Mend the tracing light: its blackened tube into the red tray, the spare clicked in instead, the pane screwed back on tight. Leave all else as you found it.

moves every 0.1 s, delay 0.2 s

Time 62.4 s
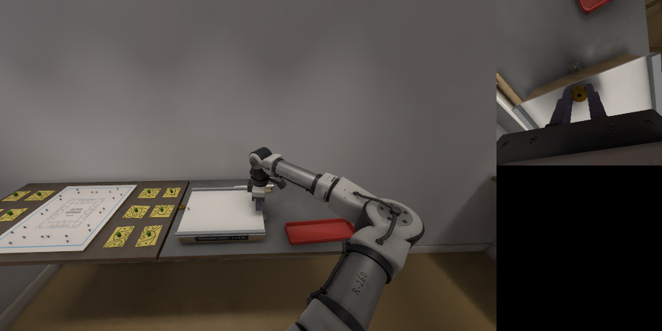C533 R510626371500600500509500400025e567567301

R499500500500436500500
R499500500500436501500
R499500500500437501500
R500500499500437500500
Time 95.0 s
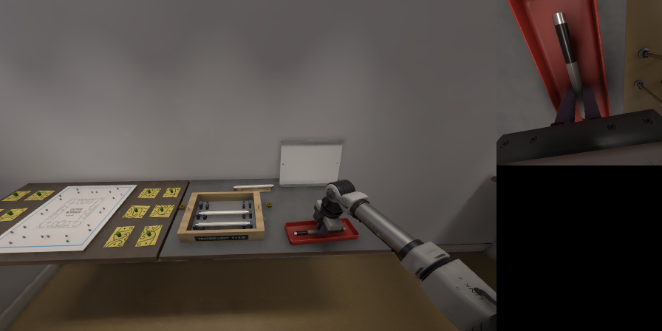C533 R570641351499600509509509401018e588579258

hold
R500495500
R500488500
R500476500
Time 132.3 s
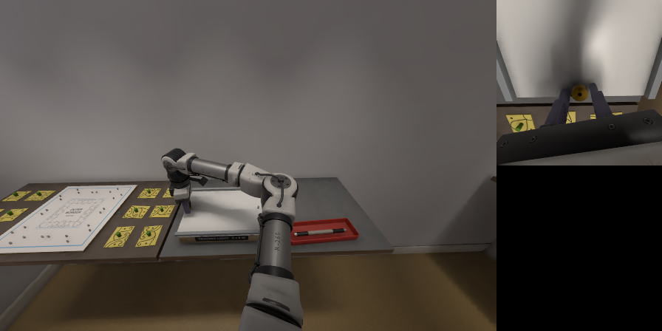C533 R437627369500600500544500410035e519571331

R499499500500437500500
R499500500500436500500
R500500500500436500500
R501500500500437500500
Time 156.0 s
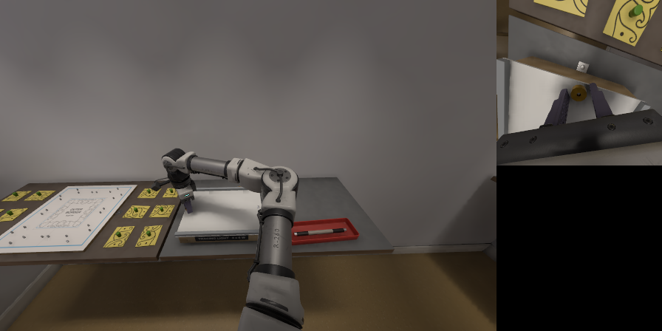C533 R437626369500600500442500582036e519565331

R505473501500464500500
R511473503501455500500
R520479505500450500504
R529488506500448500500
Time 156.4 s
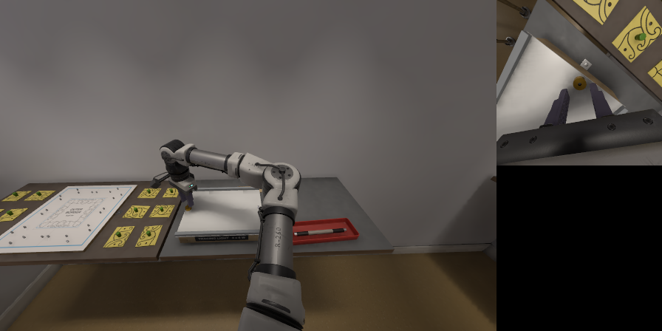C533 R439616370500600500411500546036e520561330

R537496508500449500500e528509493
R541501509500449500500
R542503509500449500500
R542503509500449500500
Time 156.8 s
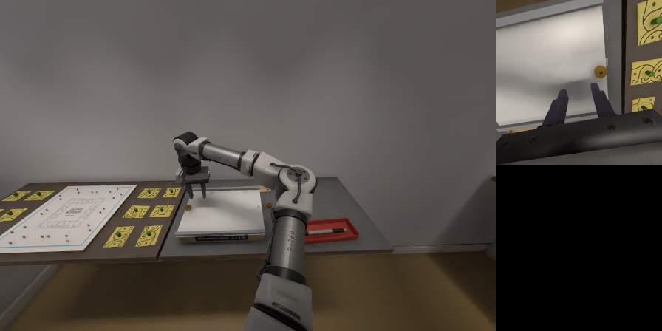C533 R453613373500600500403500475040e530564327

R542503509500449500500
R542503509500449500500
R542503509500449500500
R542503509500449500500
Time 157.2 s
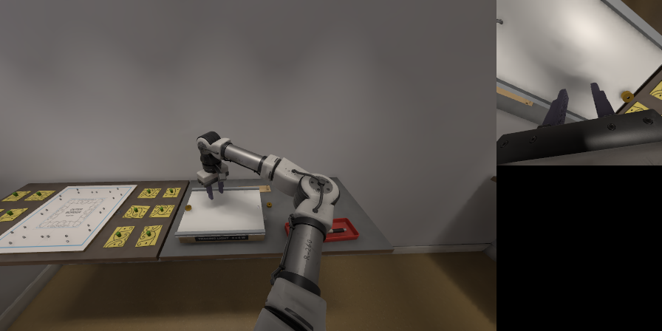C533 R473614377500600500451500413040e542567322

R542503509500449500500
R542503510500449500500
R542503510501449500500
R542503509501449500500
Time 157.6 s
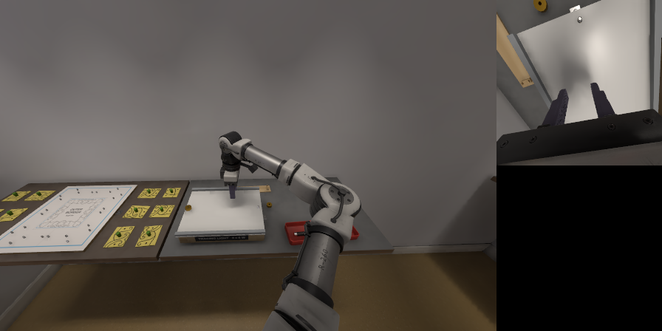C533 R488615380500600500512500401040e551570317

R542502509500449500500
R542502509500449500500
R541503509500451500500
R539503508501453500500
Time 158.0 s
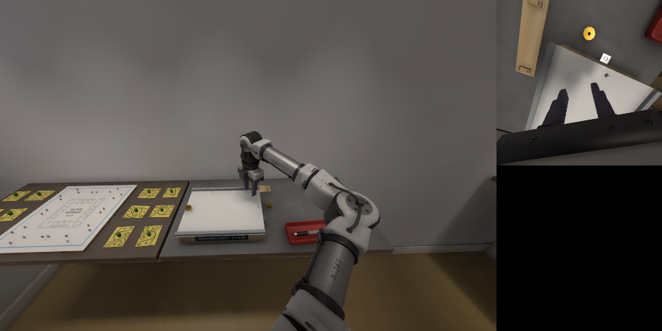C533 R506616384499600500575501434040e558571311

R535503507501458499500
R529502506500465499500
R521502505500473499500
R515501504500482500500
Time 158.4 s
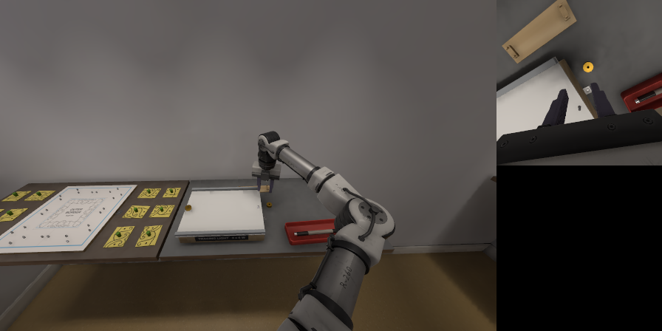C533 R521618387500600500600500492040e562572308

R509500502500489500500
hold
hold
hold
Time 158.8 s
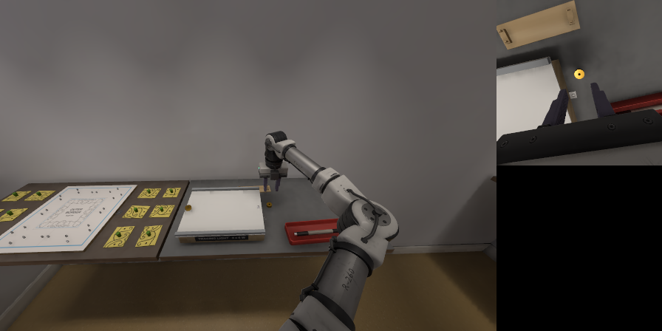C533 R524618388500600500600500506040e563572307

hold
R500505500
R500511500
R500521500
R500528500e502519499
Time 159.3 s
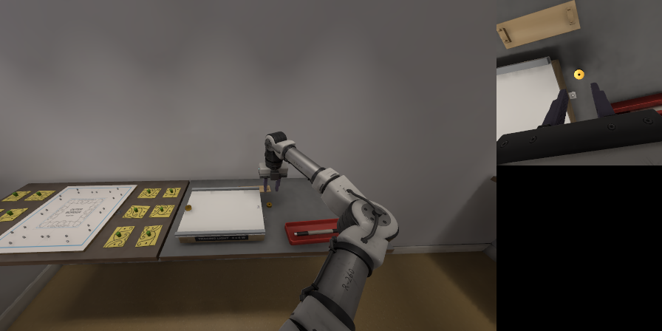C533 R524620387500600500600500505040e563573307

R500536500e502522498
R500539501
R499535501
R499528500
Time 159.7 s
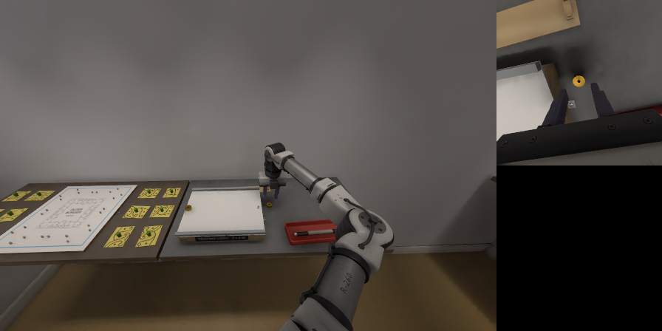C533 R525635388500600500600500505040e563581307

R500519500
R500512500
R500506500
hold
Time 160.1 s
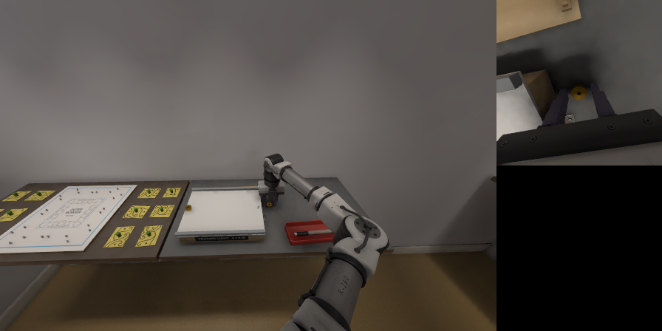C533 R524642388500600500600500505040e563585306

hold
R500499500500500500460
hold
hold
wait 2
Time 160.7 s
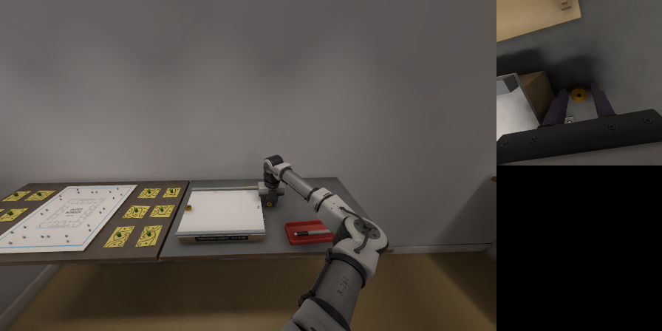C533 R524643387500600500600500505039e563586306

hold
R500499500
R500494500
R500486500
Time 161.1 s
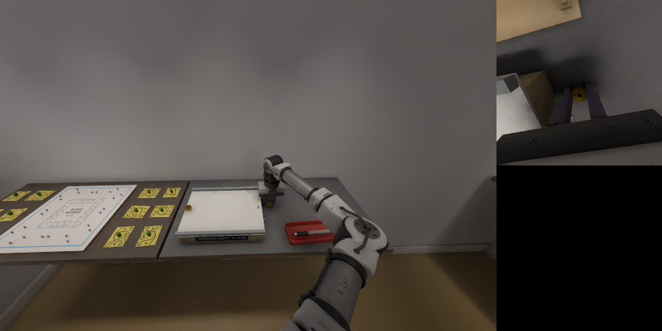C533 R524643387500600500600500505025e563586306

R500475500
R500465500
R499459498
R497459496500498500500
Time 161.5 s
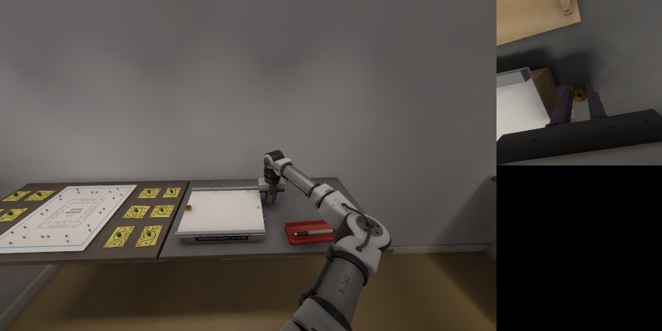C533 R524631388500600500600500505025e563581307

R491468489500495500500
R485479482500492500500
R478490474500488500500
R474497470500486500500e506504494
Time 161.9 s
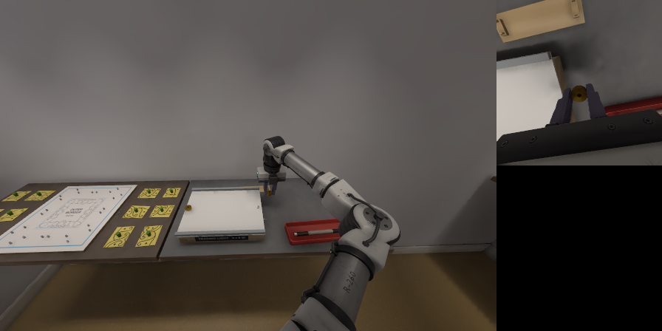C533 R520619382500600501599500514025e564574305

R476503472499487500500
R481506478499490500500
R489509487499494500500
R495510494500497501500
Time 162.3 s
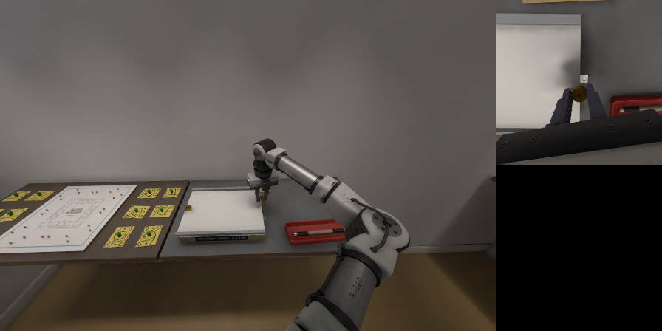C533 R511621372500600500595500530025e567576303

R499507498
R500503500
hold
hold
